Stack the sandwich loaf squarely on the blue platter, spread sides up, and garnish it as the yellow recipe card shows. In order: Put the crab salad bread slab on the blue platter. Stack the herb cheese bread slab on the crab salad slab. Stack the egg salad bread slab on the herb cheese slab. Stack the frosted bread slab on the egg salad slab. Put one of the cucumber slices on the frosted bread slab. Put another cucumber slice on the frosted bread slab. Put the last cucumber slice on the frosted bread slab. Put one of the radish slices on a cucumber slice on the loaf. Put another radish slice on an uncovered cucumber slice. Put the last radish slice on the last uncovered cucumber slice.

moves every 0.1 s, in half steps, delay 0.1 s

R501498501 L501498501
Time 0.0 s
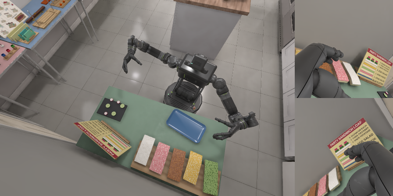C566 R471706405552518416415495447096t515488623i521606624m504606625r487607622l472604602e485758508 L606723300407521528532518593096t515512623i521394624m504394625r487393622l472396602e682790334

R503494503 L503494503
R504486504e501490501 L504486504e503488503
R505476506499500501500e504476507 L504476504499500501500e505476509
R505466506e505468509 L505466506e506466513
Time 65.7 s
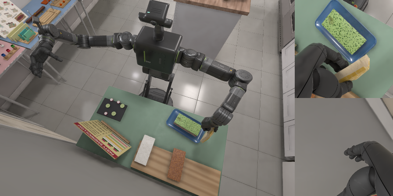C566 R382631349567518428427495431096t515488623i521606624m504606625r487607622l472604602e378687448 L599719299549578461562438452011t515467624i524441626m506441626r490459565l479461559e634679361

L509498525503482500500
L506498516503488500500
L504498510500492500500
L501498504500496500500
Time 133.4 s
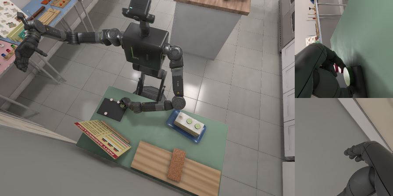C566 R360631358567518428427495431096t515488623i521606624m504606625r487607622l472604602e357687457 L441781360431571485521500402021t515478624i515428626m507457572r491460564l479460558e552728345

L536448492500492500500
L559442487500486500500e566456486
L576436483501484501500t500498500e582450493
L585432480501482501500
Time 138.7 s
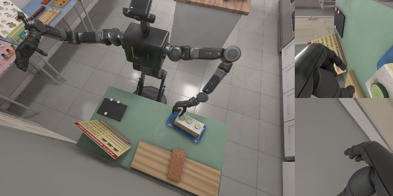C566 R361631358567518428427495432096t515488623i521606624m504606625r487607622l472604602e357687457 L545749333465571438587500450014t515473624i516432625m507457573r490460565l479461559e623671396

L399494532501522501500l500500501
L398498533501522501500
L396500534500524500500
L395498533500524500500
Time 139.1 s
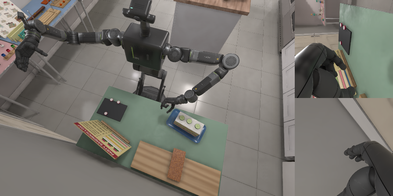C566 R361631358567518428427495431096t515488623i521606624m504606625r487607622l472604602e357687457 L522747340455571445577500437024t515480624i515427625m507457575r490460566l479461560e620680383

L396498531500522500500
L398498533500522500500
L399500532500522500500e440578425
L398500533500524500500e426570421
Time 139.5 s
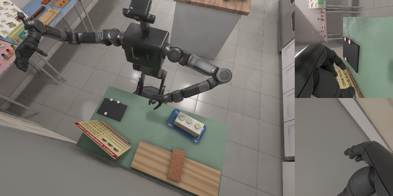C566 R361631358567518428427495431096t515488623i521606624m504606625r487607622l472604602e357687457 L499747348446571454565500424024t515480624i515427625m507457575r490460566l478461560e610698368

L396498534500524500500
L398498536500522500500
L398500536501522501500
L401500533501524501500
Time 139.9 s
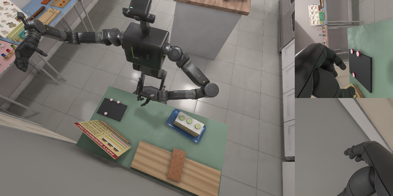C566 R360631358567518428427495431096t515488623i521606624m504606625r487607622l472604602e357687457 L476747355439571463551500414024t515480624i515427625m507457575r490460566l478461560e590712352

L399504534500524500500
L401516533500522500500e386534460
L405532532500520500500
L415552528499520501500
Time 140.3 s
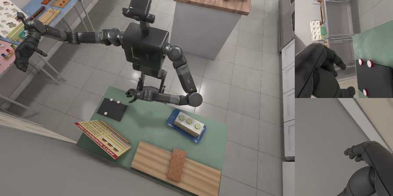C566 R360631358567518428427495432096t515488623i521606624m504606625r487607622l472604602e357687457 L454750362434571475536500407024t515480624i515427625m507457575r490460566l478461560e566720343

L428570525499518501500
L442582523501514501500
L452584519501510501500
L464566514500508500500
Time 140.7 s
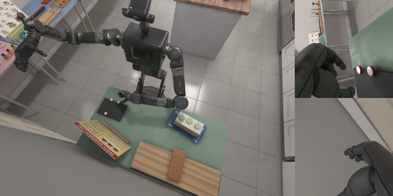C566 R360632358567518428427495431096t515488623i521606624m504606625r487607622l472604602e357687457 L438766368432571483524500403024t515480624i515427625m507457575r490460566l478461560e550730346

L477546510500506500500
L490522504
hold
L503498500499500501500
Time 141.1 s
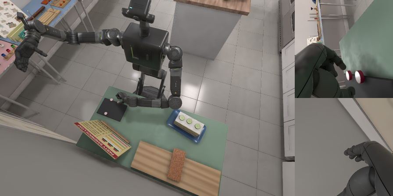C566 R360631358567518428427495431096t515488623i521606624m504606625r487607622l472604602e357687457 L433775369431571486521500402024t515480624i515427625m507457575r490460566l478461560e546733348

hold
L501500501
L494514497
L488528495
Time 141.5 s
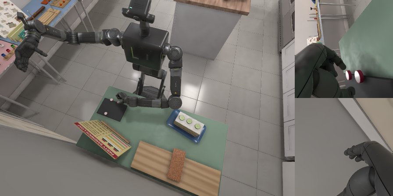C566 R360631358567518428427495431096t515488623i521606624m504606625r487607622l472604602e357687457 L433776369431571485521500402024t515480624i515427625m507457575r490460566l478461560e545733349

L490530495
L497524497
L501514499
hold
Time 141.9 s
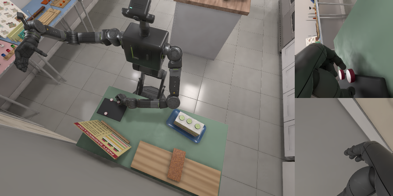C566 R360632358567518428427495431096t515488623i521606624m504606625r487607622l472604602e357687457 L431782368431571485521500402024t514480624i515427625m507457575r490460566l478461560e543736351

hold
Lt502497500i500501500
Lt502492500i500507500
Lt502498500i500503500m500500499
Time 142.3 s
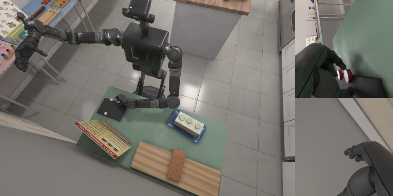C566 R360631358567518428427495431096t515488623i521606624m504606625r487607622l472604602e357687457 L431782368431571485521500402018t513477624i515430625m507457575r490460566l478461560e543736350

Lt502498500i499500500r500500499l500500499
Lt502498500i500499500m500500498r500500498
Ll501500499
Ll501500499
Lm500500499
hold
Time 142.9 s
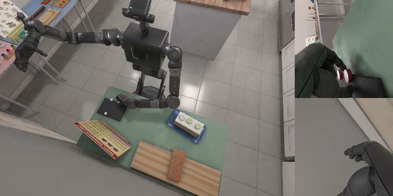C566 R360631358567518428427495431096t515488623i521606624m504606625r487607622l472604602e357687457 L431782368431571485521500402018t514476624i515430625m507456572r490460564l479461558e543736350

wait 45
L501498501
hold
hold
hold
hold
L501496501
L501494501i500501500
Lt501499500r500499499l500500499
Lm500500499
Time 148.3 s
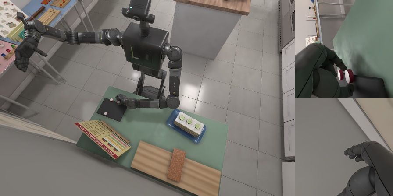C566 R360631358567518428427495431096t515488623i521606624m504606625r487607622l472604602e357687457 L431781369431571485521500402016t515475624i516431625m507456571r490459563l479461557e543735350

Lt500499500i500501500
Lt500496500i500503500m499500503r500500503l500500502
hold
Lt500496500i500503500
Li500504500
hold
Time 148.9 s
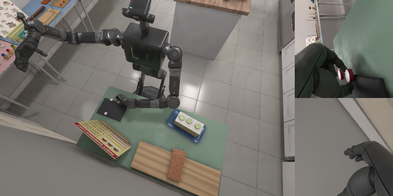C566 R360631358567518428427495431096t515488623i521606624m504606625r487607622l472604602e357687457 L431781368431571485521500402011t515471624i516433625m506457574r490459566l478461559e543735350

L503498500i500502500m500500499r500500499
L506498500t500497499m500500498r500500498l501500499
Li500502499
Lm500500498r500500498l500500498
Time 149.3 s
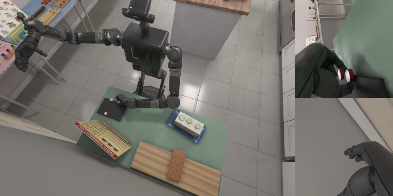C566 R360631358567518428427495431096t515488623i521606624m504606625r487607622l472604602e357687457 L431781368431571485521500402010t515470624i516433626m506457573r490459565l479461559e544735350

Lt500498500
hold
L503492500
L504478499
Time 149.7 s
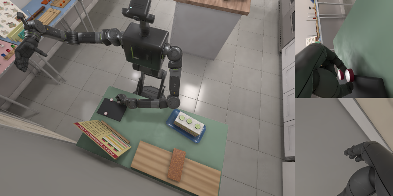C566 R360631358567518428427495431096t515488623i521606624m504606625r487607622l472604602e357687457 L431781369431571485521500402010t515471624i516434625m506457572r490459564l478461557e544735350

L509472492
L514478485
L514486485
Lt500501500i499501501m500500503r500500503l501500502
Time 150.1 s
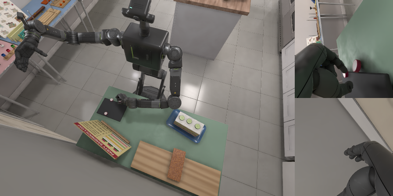C566 R360631358567518428427495431096t515488623i521606624m504606625r487607622l472604602e357687457 L433777366431571485521500402008t515469624i516435625m506457572r490459564l478461557e546733348

Lt500499500i499499500m500500502r500500502
L501498501t500501500i500499500m500500502r500500502
L501498501500498500500t500506500i500496500l500500501
L503498503501492499500t500510500i500493500
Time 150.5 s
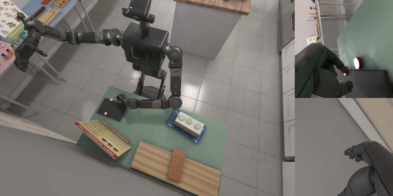C566 R360631358567518428427495431096t515488623i521606624m504606625r487607622l472604602e357687457 L433776366431571485521500402010t515470624i515434625m506457574r490460566l479461559e546733348

L504500507503484494500
L502500511506474492500
L501498513508468490500
L501498516508466490500
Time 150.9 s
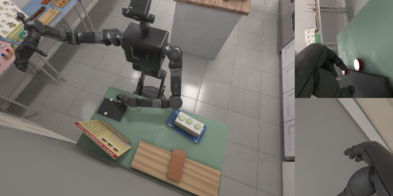C566 R360631358567518428427495431096t515488623i521606624m504606625r487607622l472604602e357687457 L434777367438575476538502408021t515478624i515428625m506457574r490460566l479461560e547733349

L499498514508466490500
L501496513508466490500
L501498513508466490500
L501498513508464490500
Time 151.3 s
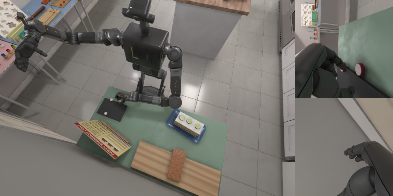C566 R360631358567518428427495431096t515488623i521606624m504606625r487607622l472604602e357687457 L434777370451581467560503420021t515479624i515428625m506457574r490460566l479461560e546738353

L499498511508464490500e486532532
L499498511508466490500
L499498511508466490500
L499498511508466490500
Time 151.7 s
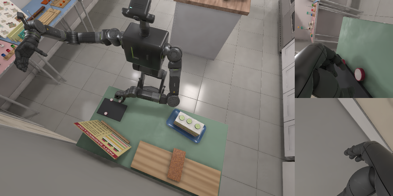C566 R360631358567518428427495431096t515488623i521606624m504606625r487607622l472604602e357687457 L434777372467586461579503439021t515479624i515428625m506457574r490460566l479461560e543745361

L500498508506468492500
L501498507505476493500
L501498504502486496500
L503500503501494499500
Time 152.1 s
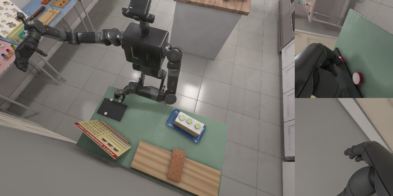C566 R360631358567517428427495431096t515488623i521606624m504606625r487607622l472604602e357687457 L434777373478589460588500453021t515479624i515428625m506457574r490460566l479461560e539750366

hold
hold
hold
L500510497
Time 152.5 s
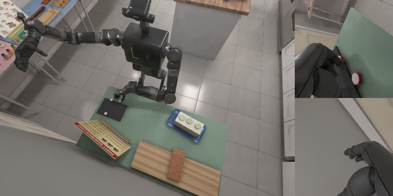C566 R360631358567518428427495431096t515488623i521606624m504606625r487607622l472604602e357687457 L434777374479589460589501455021t515479624i515428625m506457574r490460566l479461560e539750367

L500520494e500498497
L502522496
L502518496
L501516499500500500500
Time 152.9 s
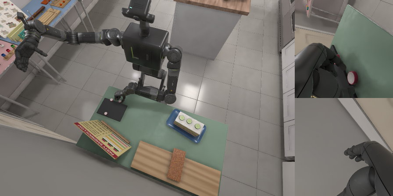C566 R360631358567518428427495431096t515488623i521606624m504606625r487607622l472604602e357687457 L434782373479589460589500455021t515479624i515428625m506457574r490460566l479461560e540750367

L501512499
L503506500
hold
hold
Lt501498500i500501500
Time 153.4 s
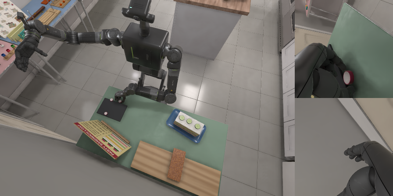C566 R360631358567518428427495431096t515488623i521606624m504606625r487607622l472604602e357687457 L434783373479589459589500455021t514478624i515428625m506457574r490460566l479461560e540750368

Lt501495500i500507500
Li500509500
Li500504500
Lt500496500i500504500
hold
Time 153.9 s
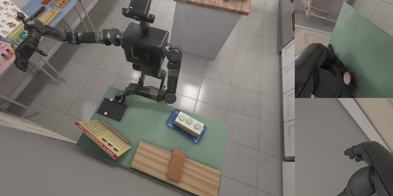C566 R360631358567518428427495431096t515488623i521606624m504606625r487607622l472604602e357687457 L434783373479589460589500455014t514474624i515434625m506457574r490460566l479461560e540750368

Lt500496500
L501500499t501498500
Li501503499m500500499r500500498l500500499
Lt501498499m500500498l500500498
Lr500500498
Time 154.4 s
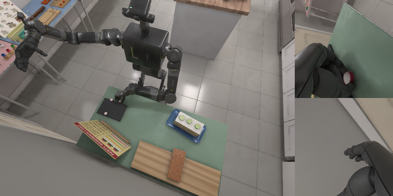C566 R360631358567518428427495431096t515488623i521606624m504606625r487607622l472604602e357687457 L434783373479589460589500455012t514473624i515434625m506457573r490459565l479461559e540750368

Li500503500
Lm500500499r500500499
Ll500499499
L501500499
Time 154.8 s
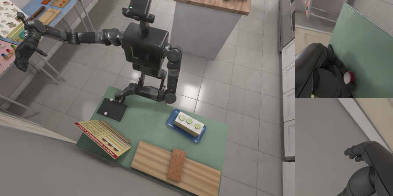C566 R360631358567518428427495431096t515488623i521606624m504606625r487607622l472604602e357687457 L434783373479589460589500455012t515473624i515435626m506457571r490460564l478461558e540750368

hold
L501494499
L501490499
L501482501
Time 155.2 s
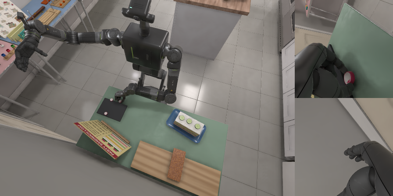C566 R360631358567518428427495431096t515488623i521606624m504606625r487607622l472604602e357687457 L434783373479589460589500455012t515473624i515435626m506457571r490460563l478460557e540750367

L503478503
L503478503
L503480500
L503488500
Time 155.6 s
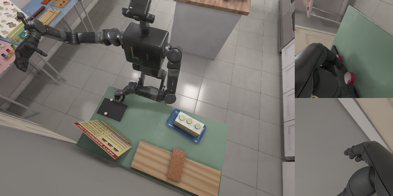C566 R360631358567518428427495431096t515488623i521606624m504606625r487607622l472604602e357687457 L434778373479589460589500455012t515473624i515435626m506457571r490460563l478460557e539750367

hold
hold
hold
L519482494
L540464485e530484476
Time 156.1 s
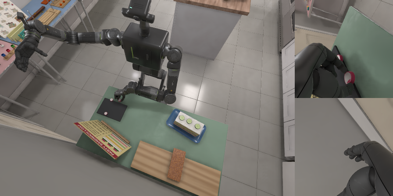C566 R360631358567517428427495431096t515488623i521606624m504606625r487607622l472604602e357687457 L435777373479589460589500455012t515473624i515435626m506457571r490460563l478460557e540750366

L562446476e547474466
L577436471500502500500
L584432470
L585432469
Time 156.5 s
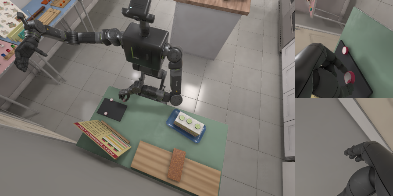C566 R361631358567518428427495431096t515488623i521606624m504606625r487607622l472604602e357687457 L450764367478589460589500454012t515473624i515435626m506457571r490460563l478460557e554743359

L587438468500502500500e578452470
L595446465e593442475
L600460464501502499500e605440491
L603472461e614436507
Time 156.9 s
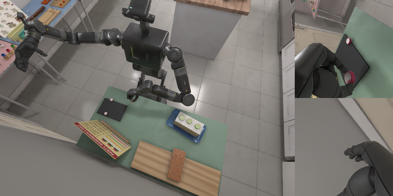C566 R360631358567517428427495431096t515488623i521606624m504606625r487607622l472604602e357687457 L470753360478589460588500453012t515473624i515435626m506457571r490460563l478460557e574732355

L603484461500502500500e618430523
L608494462499502499500e621418536
L605498462499502499500
L605500462500502500500
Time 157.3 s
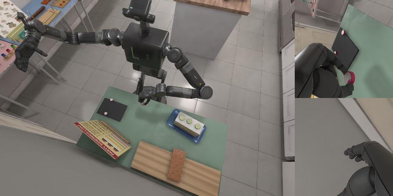C566 R361631358567518428427495431096t515488623i521606624m504606625r487607622l472604602e357687457 L493751352478589460587500451012t515473624i515435626m506457571r490460563l478460557e600715363

L607500460501502499500
L607500460501502499500
L607500460500502500500
L605500462500502500500
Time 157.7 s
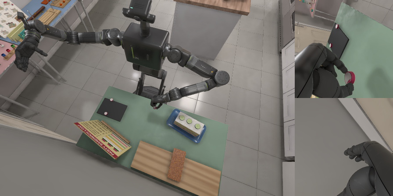C566 R361631358567517428427495431096t515488623i521606624m504606625r487607622l472604602e357687457 L516751344477589461587500450012t515473624i515435626m506457571r490460563l478460557e616691376

L605500459500502500500
L605500459500504500500
L604498460
L604498460
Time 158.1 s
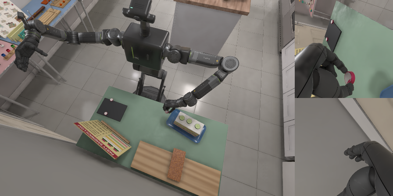C566 R361631358567518428427495431096t515488623i521606624m504606625r487607622l472604602e357687457 L541751334476589461586500449012t515473624i515435626m506457571r490460563l478460557e620672385

L603498461500502500500
L597502464
L575514473500502500500
L549526483
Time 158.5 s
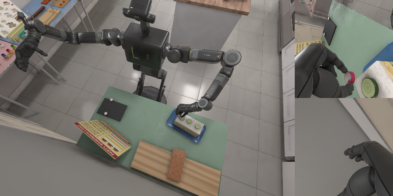C566 R361631358567518428427495431096t515488623i521606624m504606625r487607622l472604602e357687457 L559752328476589461585501448012t515473624i515435626m506457571r490460563l478460557e620668388

L523528490
L506522497
L499512501
L499504501
